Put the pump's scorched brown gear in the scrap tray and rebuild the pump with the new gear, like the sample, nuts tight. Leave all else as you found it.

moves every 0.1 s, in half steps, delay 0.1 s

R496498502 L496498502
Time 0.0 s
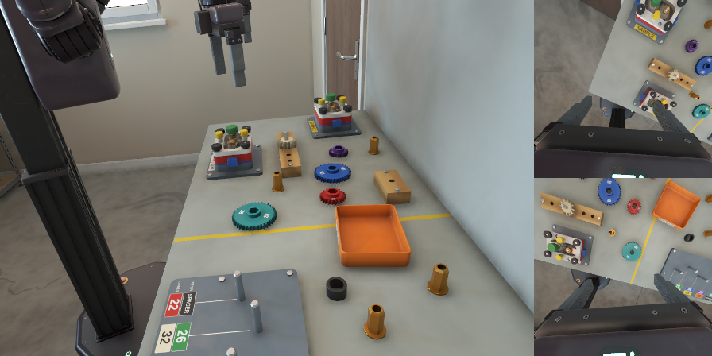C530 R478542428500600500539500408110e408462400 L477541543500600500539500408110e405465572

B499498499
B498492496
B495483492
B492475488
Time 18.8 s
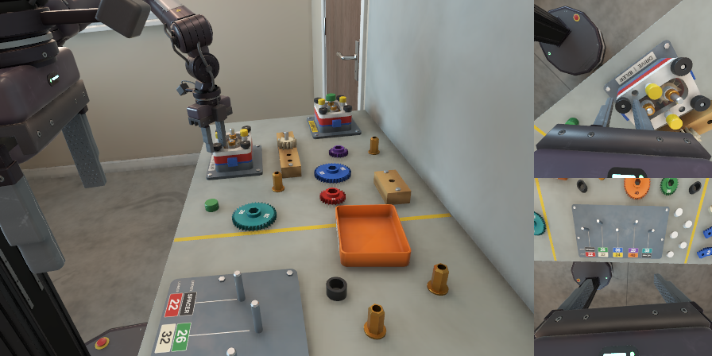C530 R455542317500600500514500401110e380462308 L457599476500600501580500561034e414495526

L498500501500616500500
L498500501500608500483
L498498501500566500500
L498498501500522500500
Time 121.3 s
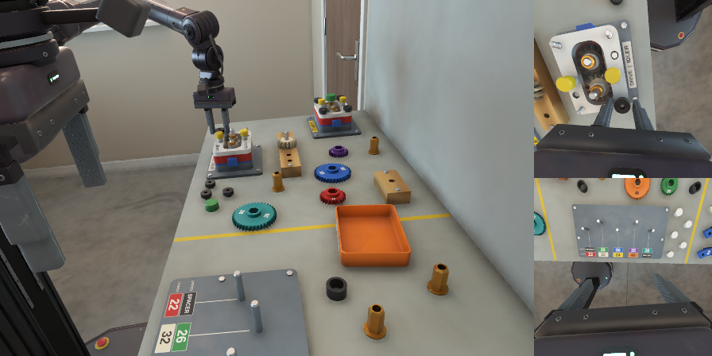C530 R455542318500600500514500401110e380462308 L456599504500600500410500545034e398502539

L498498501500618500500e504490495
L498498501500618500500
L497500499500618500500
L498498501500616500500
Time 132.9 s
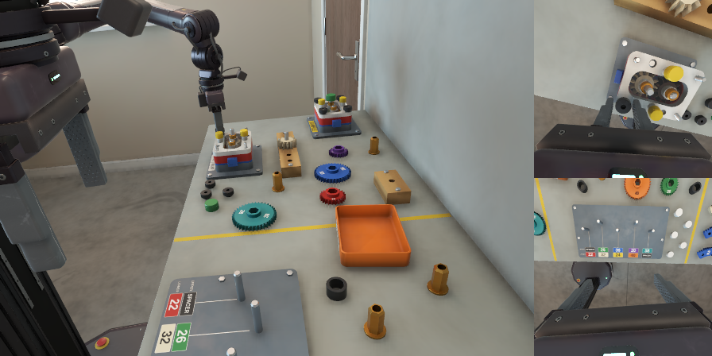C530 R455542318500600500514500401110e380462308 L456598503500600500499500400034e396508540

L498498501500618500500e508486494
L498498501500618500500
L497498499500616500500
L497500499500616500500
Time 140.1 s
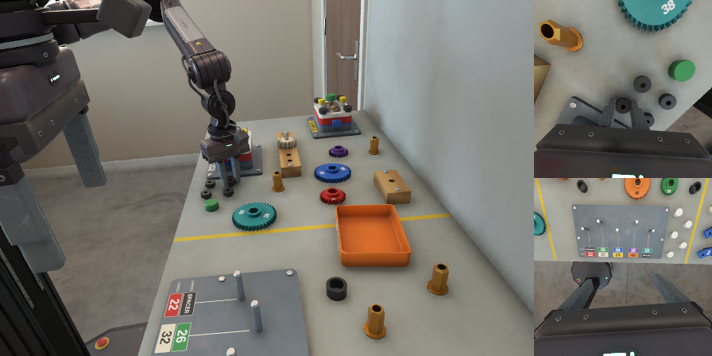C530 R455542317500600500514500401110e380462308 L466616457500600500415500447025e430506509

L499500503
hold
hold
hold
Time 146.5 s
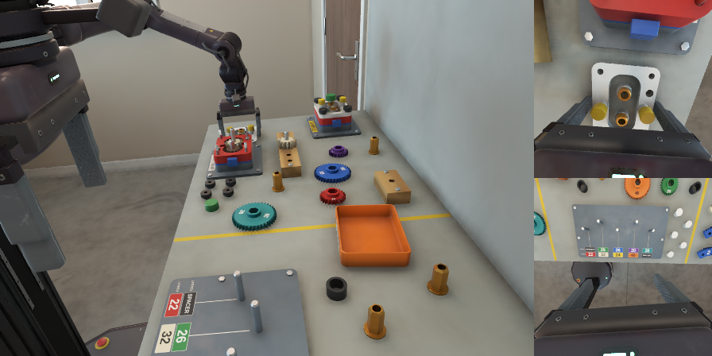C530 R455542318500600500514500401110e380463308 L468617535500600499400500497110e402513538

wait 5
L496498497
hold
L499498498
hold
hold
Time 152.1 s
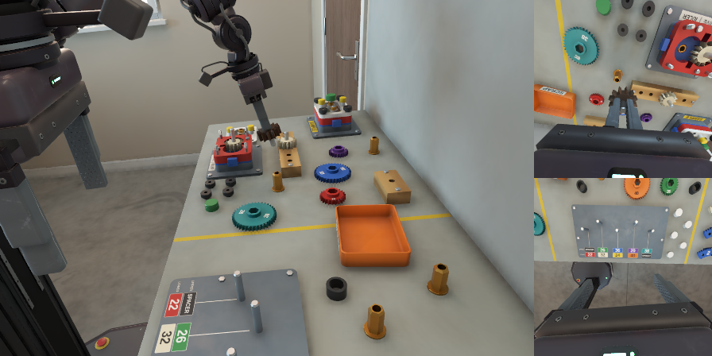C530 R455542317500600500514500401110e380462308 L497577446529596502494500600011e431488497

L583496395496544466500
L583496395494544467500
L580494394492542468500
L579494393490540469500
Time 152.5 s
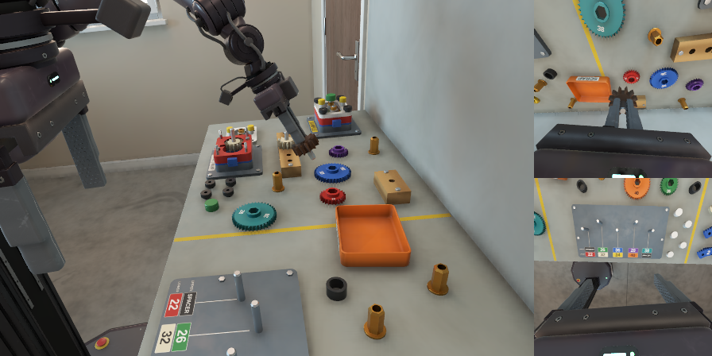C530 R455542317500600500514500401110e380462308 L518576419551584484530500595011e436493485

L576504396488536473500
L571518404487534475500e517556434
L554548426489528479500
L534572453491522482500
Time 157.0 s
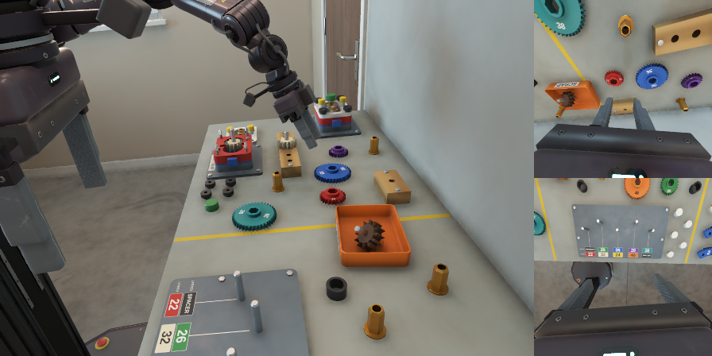C530 R455542317500600500514500401110e380462308 L517585452534594493521500598040e434497497

L457502629505468536500
L458504626504470534500
L461502623503474532500
L464502612502478526500
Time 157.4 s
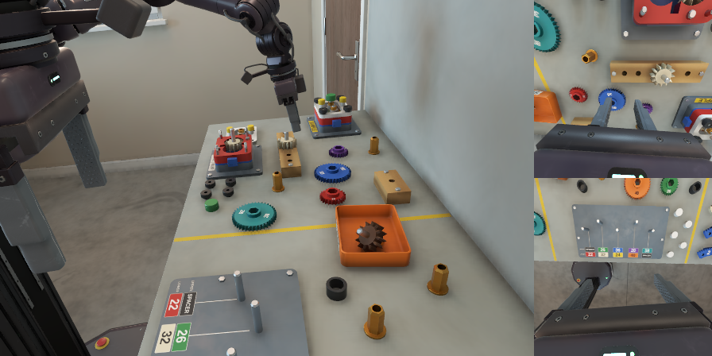C530 R455542318500600500514500401110e380462308 L510586476513599499502500600040e432497501

L466506597500480521500
L474520570499486516500
L484530542500492509500
L491522518
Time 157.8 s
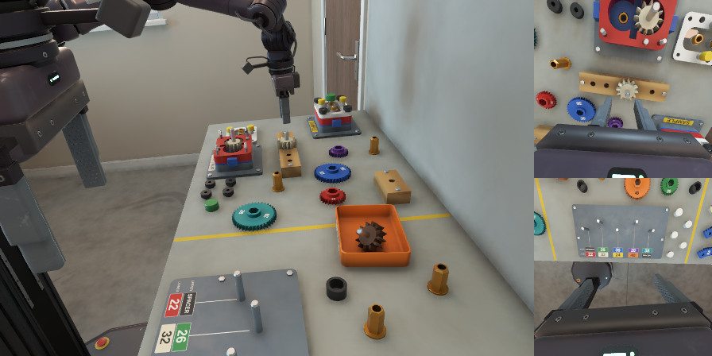C530 R455542318500600500514500401110e380462308 L504590492501600500490500600040e432500504

L497506506501500502500
hold
hold
hold
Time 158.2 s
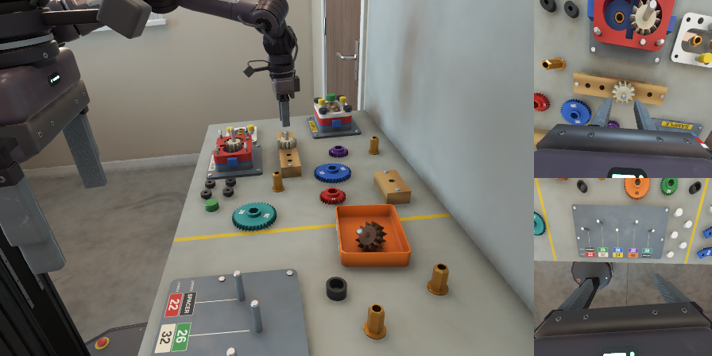C530 R455542317500600500514500401110e380462308 L504591493500600500490500600040e432501503

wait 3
L496500500
hold
hold
L498500501
hold
L496502502
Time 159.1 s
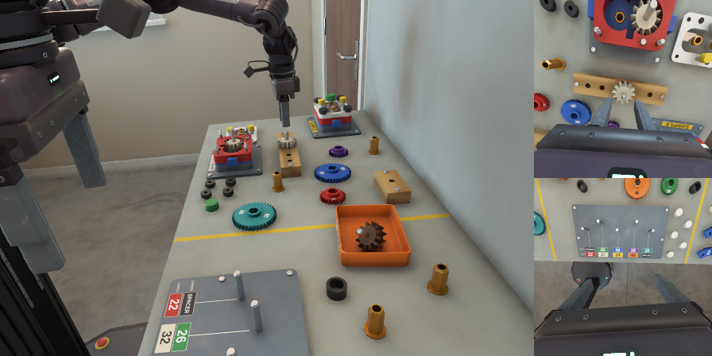C530 R455542317500600500514500401110e380462308 L504591492500600500491500600040e433501503

L497520504
L500538504500500500494
L500544504
L497538504499500498490
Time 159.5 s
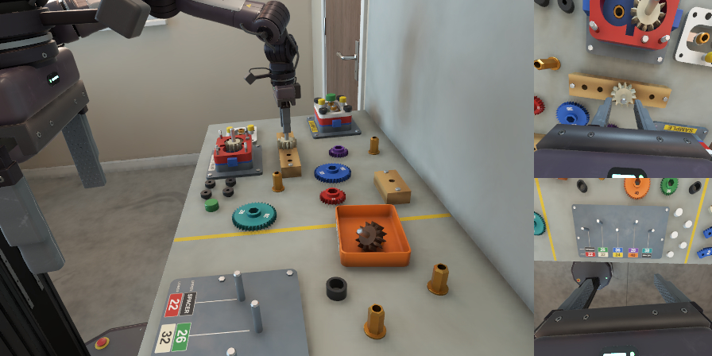C530 R455542317500600500514500401110e380462308 L505598493499600500491500600040e434505502

L496528502
L496518502
L496510502
hold
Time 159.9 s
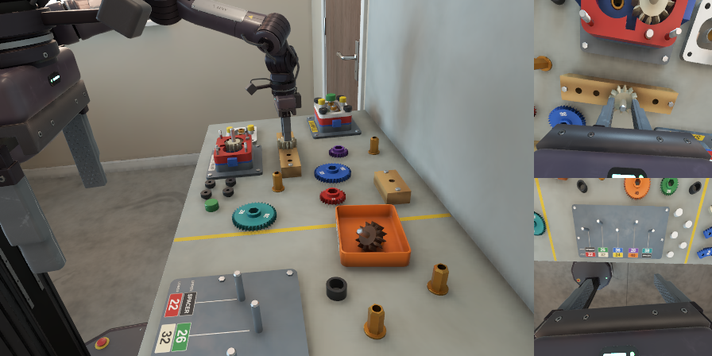C530 R455542317500600500514500401110e380462308 L505603493500600500491500600030e434508502

hold
L496498502500500500470
hold
hold
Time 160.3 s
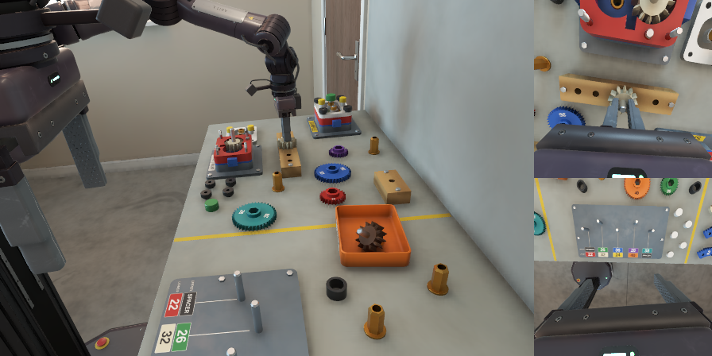C530 R455542317500600500514500401110e380462308 L505603493500600500490500600011e434508502

hold
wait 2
L497484499
L497470499
L496460502
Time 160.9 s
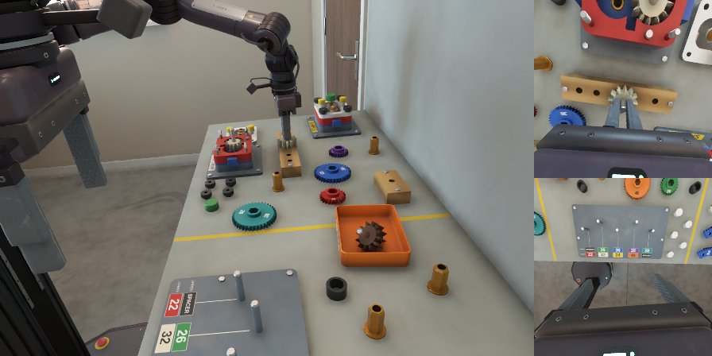C530 R455542317500600500514500401110e380462308 L505600493500600500491500600010e434506502

L495452503500498500500
L491438500500490500500
L483426498500480500500
L455422492500468500500
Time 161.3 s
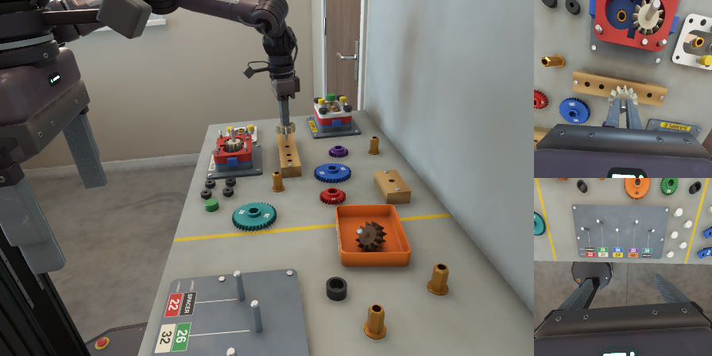C530 R455542317500600500514500401110e380462308 L503585492501600500479500598010e431499505

L427430486500456500500e456452550
L405456482500448500500e447458558
L393482477498444501500e444470557
L389498475498446501500e448488555
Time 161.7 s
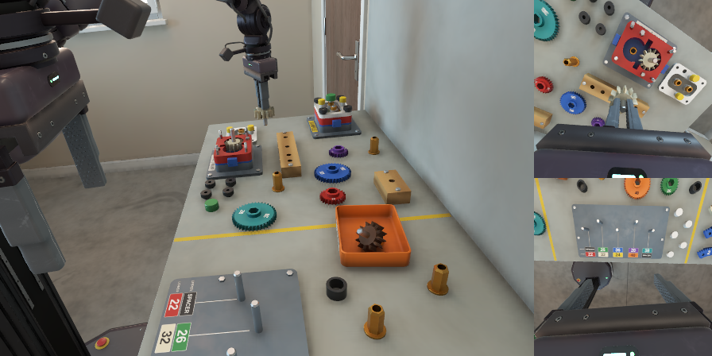C530 R455542317500600500514500401110e380463308 L485577488501600500448500585010e418490519

L395506476499450503500e454494545
L421526483499462503500e471506531
L447546490499476503500e490520519
L472552494498488501500e504524507
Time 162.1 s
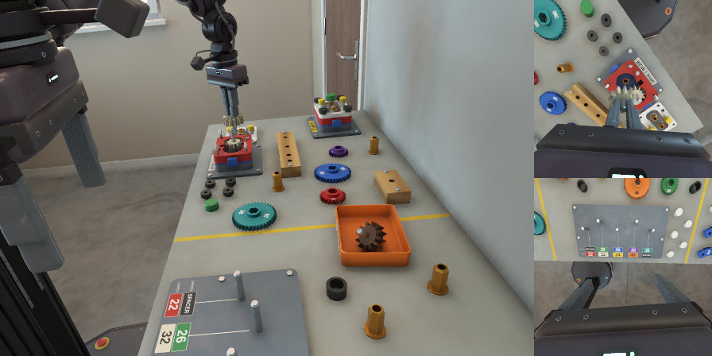C530 R455542317500600500514500401110e380462308 L467582484500600500425500567010e411491527

L492548498
L496540502500500500500
L496530502
L497516499
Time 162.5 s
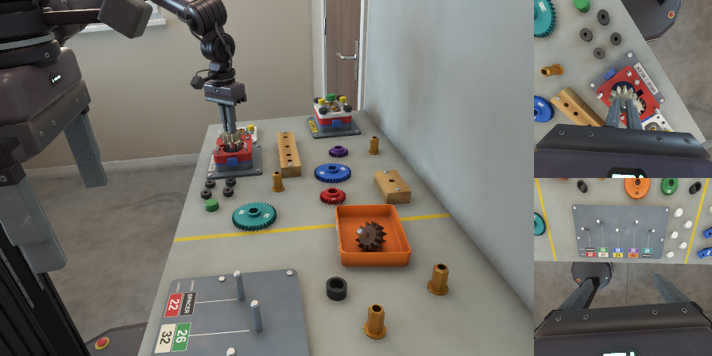C530 R455542318500600500514500401110e380462308 L467592484500600500424500565010e413495527

L497504499
hold
hold
L499508503
L499518503
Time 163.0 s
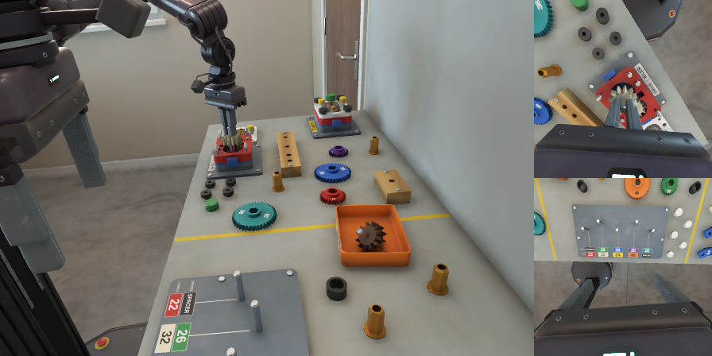C530 R455542317500600500514500401110e380462308 L467592484500600500424500565010e413496527

L497522504
L499522503
L498524501
L498524501
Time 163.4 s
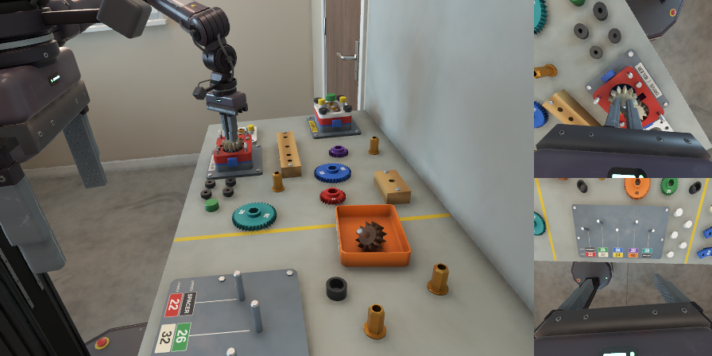C530 R455542317500600500514500401110e380462308 L467598484500600500424500565010e414498527

L496522502
L496516502
L498508501
hold
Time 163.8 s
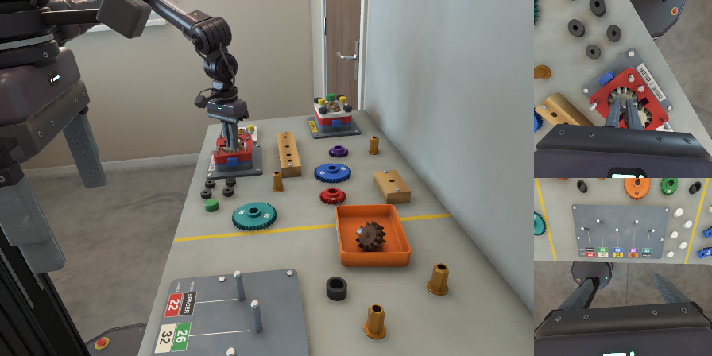C530 R455542317500600500514500401110e380462308 L467602484500600500424500565010e415500526

hold
hold
L498498501500500500518
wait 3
L496500502
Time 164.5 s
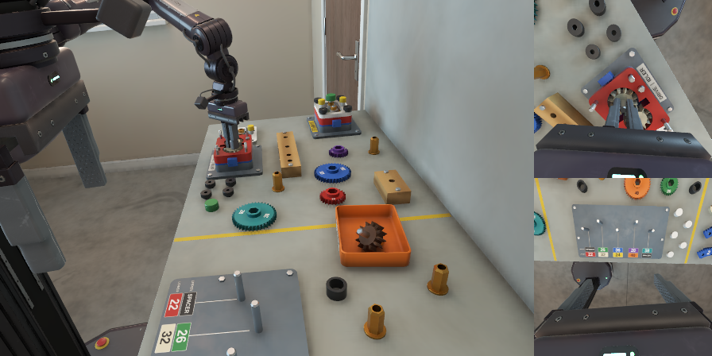C530 R455542317500600500514500401110e380462308 L467602484500600500424500565028e415500526

L496500502
L496484502
L498458501
L499442507500496500521e488472502
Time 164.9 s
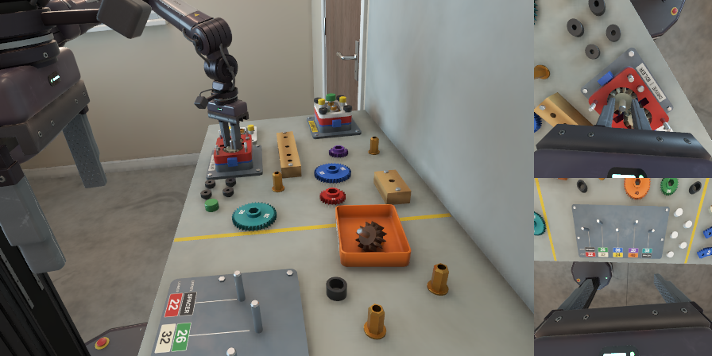C530 R455542318500600500514500401110e380462308 L467600484500600500424500565028e414498527

L499440519500490500500e482470505
L498454544500482500540
L498476582500472500540
L501490608500464500540
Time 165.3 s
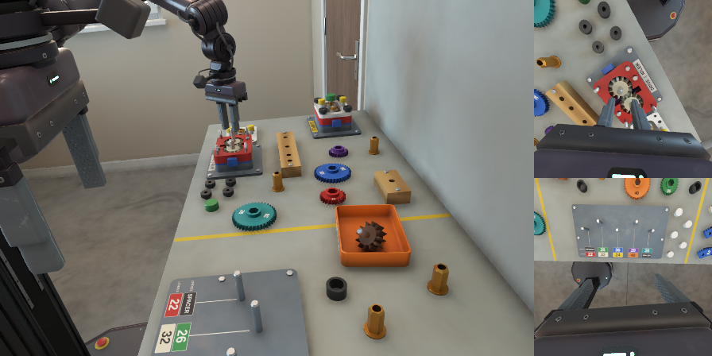C530 R455542317500600500514500401110e380462308 L467589494500600500416500554046e407495531

L501498617500458500540
L501500617500454500540
L500500615500454500536e473506517
L500506606502456499500
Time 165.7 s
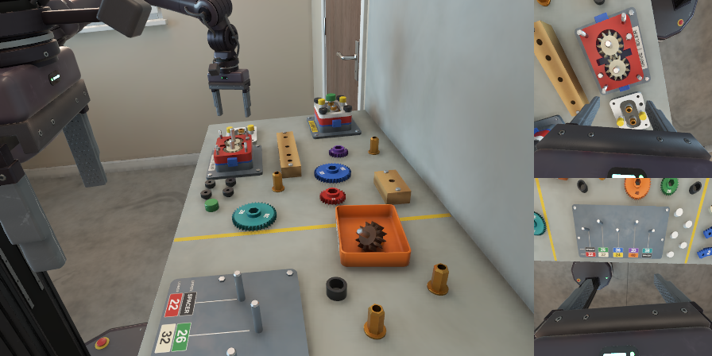C530 R455542318500600500514500401110e380463308 L467589520500600499403500523103e398498537

L502520589502460499500
L500536564502470499500
L500544534502480499500
L498536513500488500500
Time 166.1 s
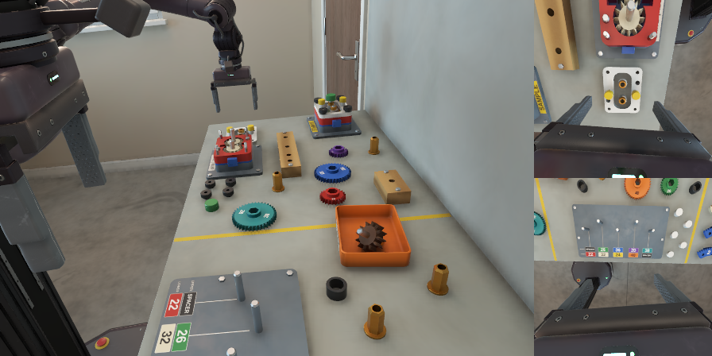C530 R455542318500600500514500401110e380463308 L468594534500600500400500501110e397502539

L498516501500494500500
hold
hold
hold
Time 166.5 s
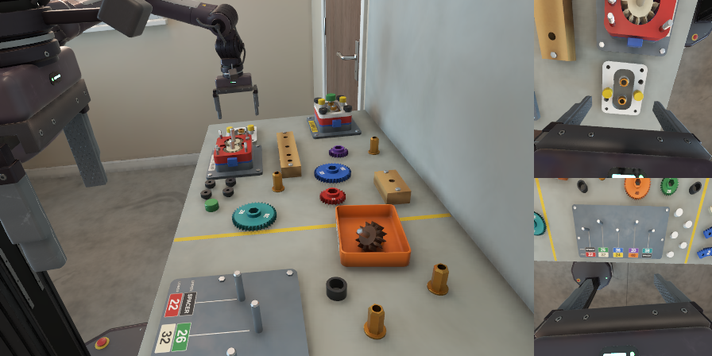C530 R455542318500600500514500401110e380463308 L468598535500600500400500497110e398503539

hold
hold
hold
L499498498
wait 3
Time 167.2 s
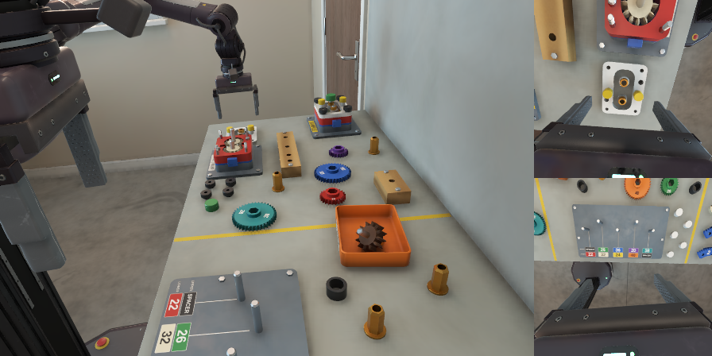C530 R455542318500600500514500401110e380463308 L468598535500600500400500497110e398503539

L499526498
L499550498e514526497
L498556501e514530497
L498548501e512528498
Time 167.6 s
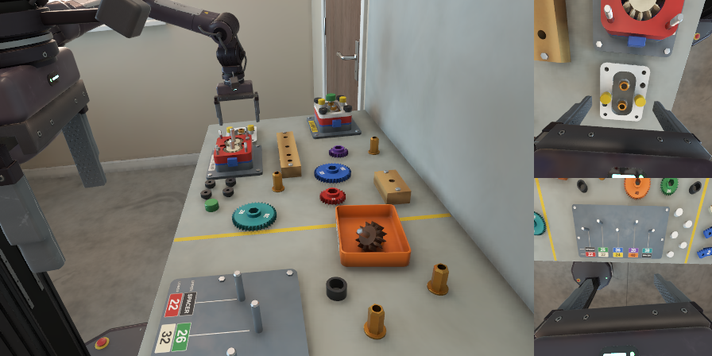C530 R455542318500600500514500401110e380463308 L468607535500600500400500497110e400507538

L497542499e513526495
L497538499e510526497
L497528499e506526499
L498518501e509512495
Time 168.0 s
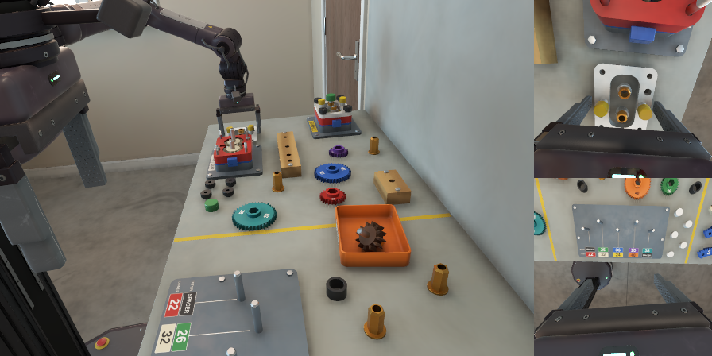C530 R455542318500600500514500401110e380462308 L468616535500600500400500497110e401512538

L498510501
hold
hold
L497498499500500500480
hold
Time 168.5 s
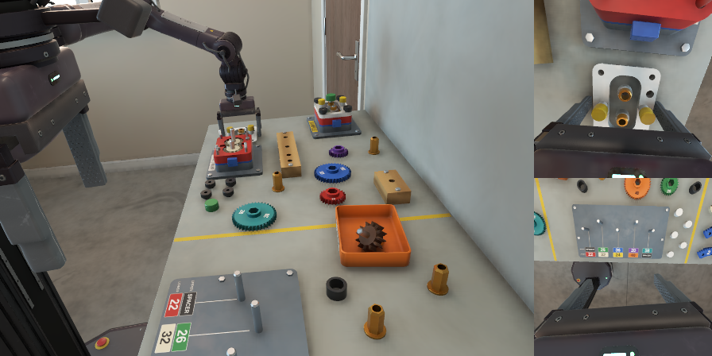C530 R455542318500600500514500401110e380462308 L468617535500600500400500497110e402513538

hold
hold
hold
hold
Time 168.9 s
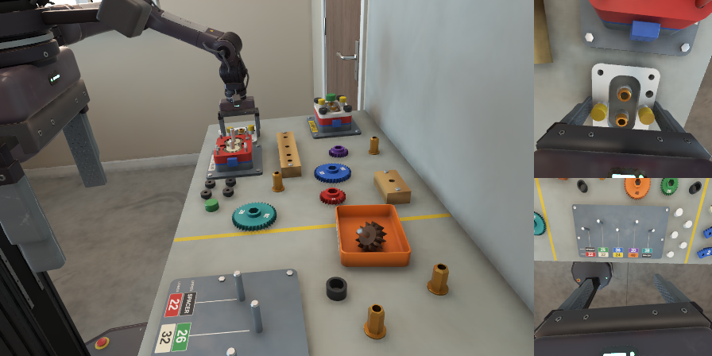C530 R455542318500600500514500401110e380462308 L468617535500600500400500497102e402513538

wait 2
L497484499
L497466499
L499446498
L497430495
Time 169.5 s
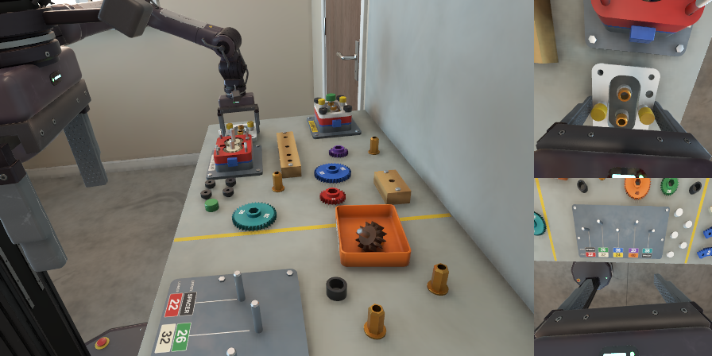C530 R455542318500600500514500401110e380462308 L468611535500600500400500497102e400511539

L497410481
L497400465
L497414434e502460492
L495440405e515460485
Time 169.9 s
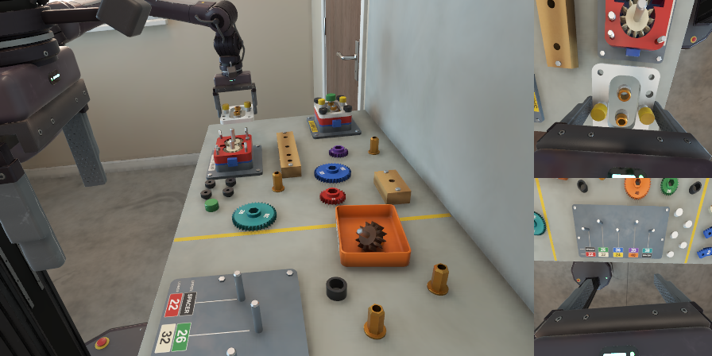C530 R455542318500600500514500401110e380463308 L468592527500600500400500497102e397504539

L494468390e526474482
L493488384e535484477
L492498391e540478470
L494498404e541478467
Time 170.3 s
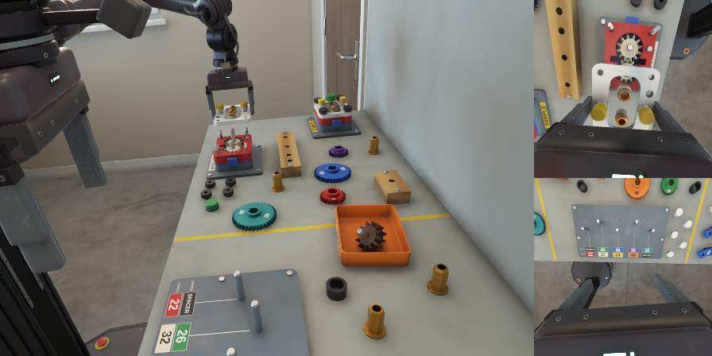C530 R455542318499600500514500401110e380463308 L467588502500600500400500497102e404498534

L494500424e533490476
L495504444e528500481
L496512471e519504488
L498514492
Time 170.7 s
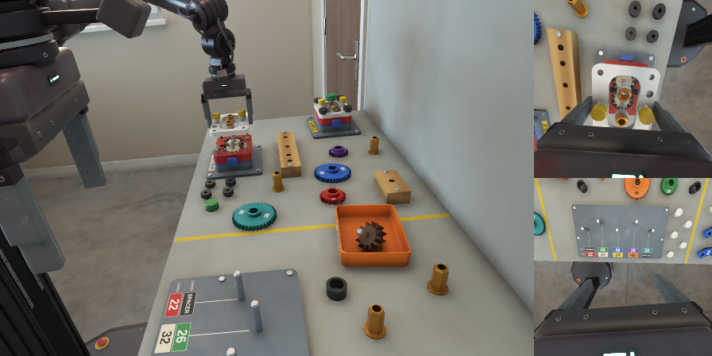C530 R455542317500600500514500401110e380462308 L466590489500600500400500497102e409497530

L498508501
hold
L496498502
hold
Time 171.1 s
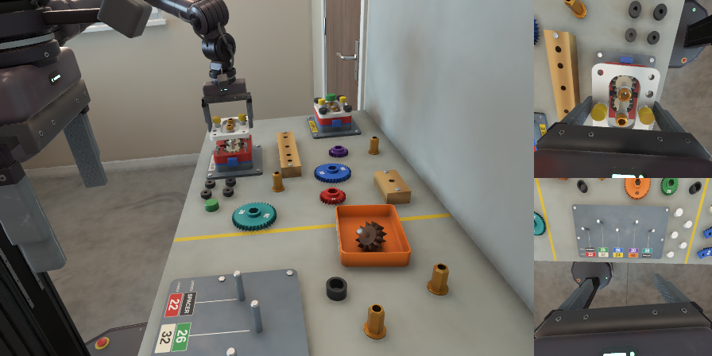C530 R455542318500600500514500401110e380462308 L466591490500600500400500497102e409498530

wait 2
L498500501
L498504501
L498510501
L498518501
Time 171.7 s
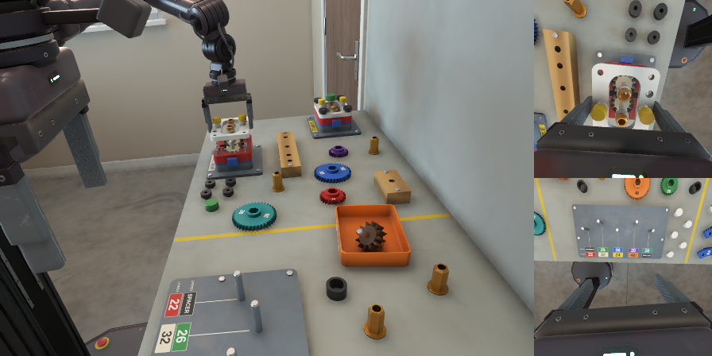C530 R455542318500600500514500401110e380462308 L467592490500600500400500497102e410498530

L497524499
L497524499
L496518502
L496512502
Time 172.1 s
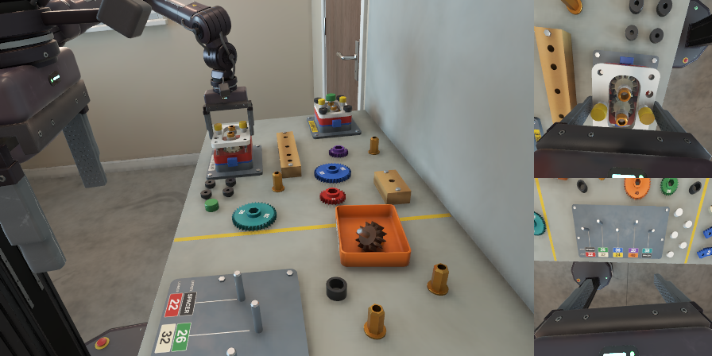C530 R455542318500600500514500401110e380462308 L467597489500600500400500497102e411501530

hold
hold
hold
hold
hold
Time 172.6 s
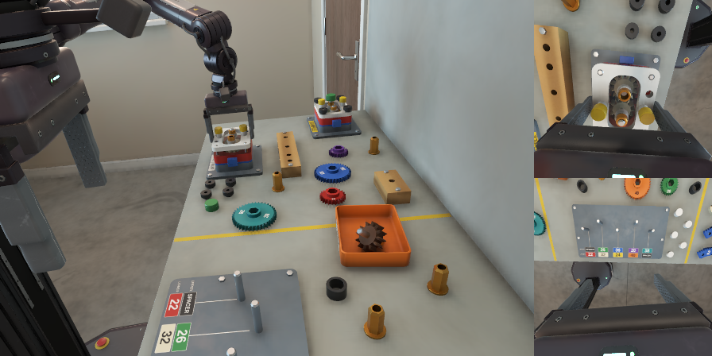C530 R455542318500600500514500401110e380462308 L466599490500600500400500497102e411501530

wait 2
L498502501
L498508501
L498516501
L498518501
L496512502
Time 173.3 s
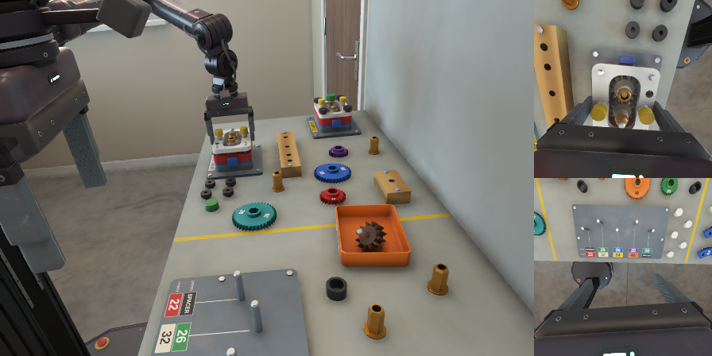C530 R455542318500600500514500401110e380462308 L467602490500600500400500497102e412503530

hold
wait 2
L498504501500500500510
hold
hold
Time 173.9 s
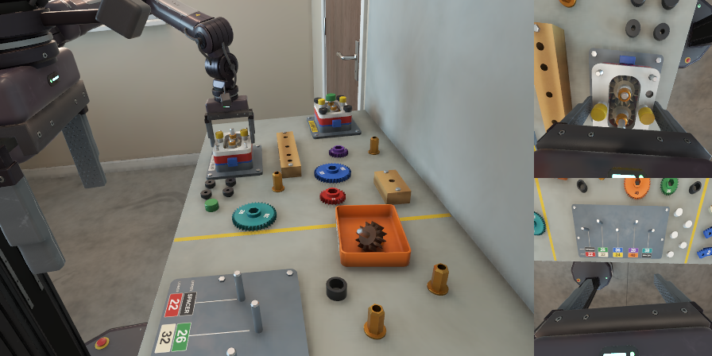C530 R455542317500600500514500401110e380462308 L467602490500600500400500497102e412503530

hold
hold
hold
L496486500
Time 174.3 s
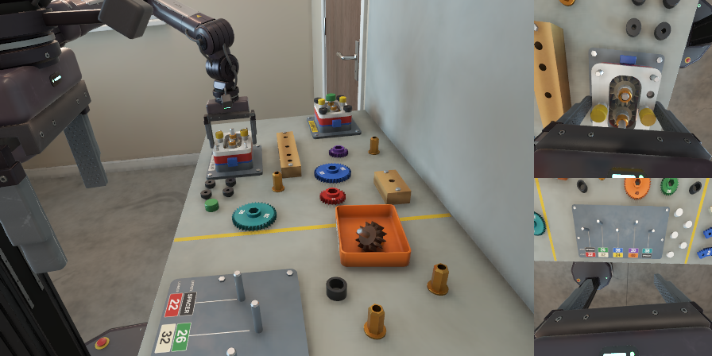C530 R455542318500600500514500401110e380462308 L467603490500600500400500497110e412503530

L497470499
L498454501e495476498
L496442502
L498446483500494500472
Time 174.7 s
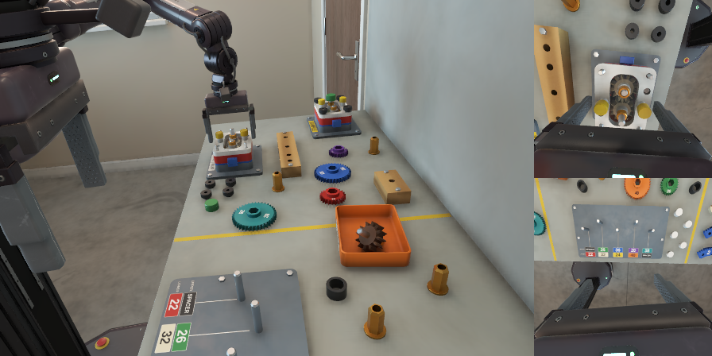C530 R455542318500600500514500401110e380462308 L467596490500600500400500497110e410499530

L497462452500486500500
L496480416500474500460
L497498386500462500460e558482438
L496526382500454500460e565492427
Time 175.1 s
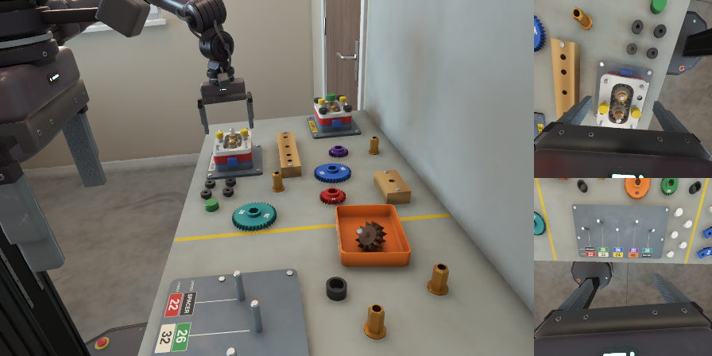C530 R455542318500600500514500401110e380462308 L466589476500600500402500481104e418496523

L496558403500450500460e561528436
L495576439500456500460e546546455
L495574473499468498470
L497552495497480499500
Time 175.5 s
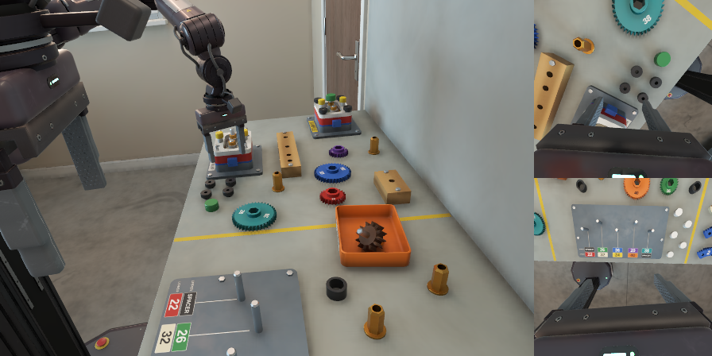C530 R455542317500600500514500401110e380462308 L466604457500600501414500448070e428503512

L496522502
hold
L498498501
hold
